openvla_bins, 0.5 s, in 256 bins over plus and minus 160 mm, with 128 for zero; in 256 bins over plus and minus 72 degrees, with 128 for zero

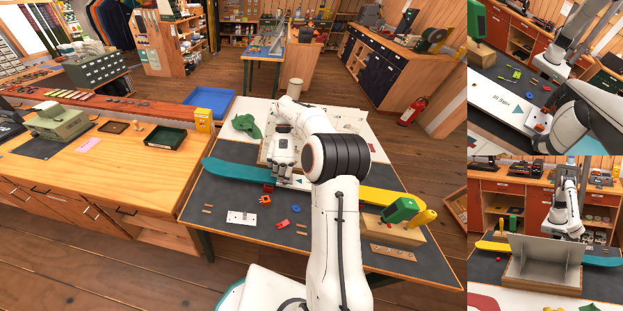R 235 83 774, 13 72 68, -23 69 -69, 46, tips 21 20 176, 21 114 178, 9 61 100, -14 59 86, -31 57 78. Base. Camera 699, 0 -71 -70

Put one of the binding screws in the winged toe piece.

128 107 108 128 128 128 87 128 128 128 128 128 127 128 129 131 128 126 135 127 128 128 128 128 128
